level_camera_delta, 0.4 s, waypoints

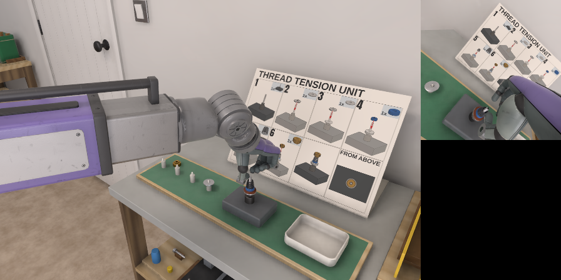R 84 419 590, 0 100 0, 64 0 77, 11, tips 17 27 104, 17 69 105, 7 36 87, -9 32 78, -18 32 70. Base. Camera 531, -1 48 88, 100 3 0

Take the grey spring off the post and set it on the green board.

R499528500500500500495t500505501i501495500r500499499l500500500 B500500500
